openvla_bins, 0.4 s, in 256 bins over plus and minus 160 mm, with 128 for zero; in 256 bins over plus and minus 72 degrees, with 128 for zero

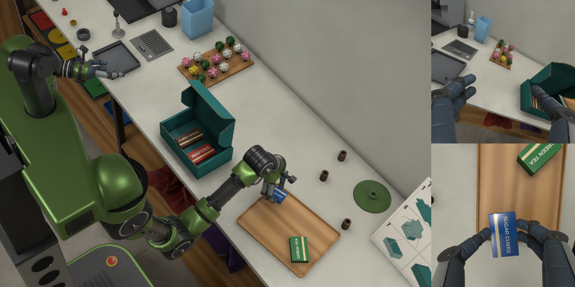R 204 161 1857, 14 69 71, -60 63 -49, 40, tips 0 -28 145, 12 29 147, -12 29 147. L -366 -257 1945, 72 -9 68, 66 37 -65, 92, tips 0 55 145, 12 -54 147, -12 -54 146. Base. Camera 1679, 5 -58 -81

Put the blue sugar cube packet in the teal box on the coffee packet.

51 107 114 130 107 99 51 128 128 128 128 128 128 128 128 128 128 128 128 128 128 128 187 128 128 128 128 128 128 128 128 128 128 128 128
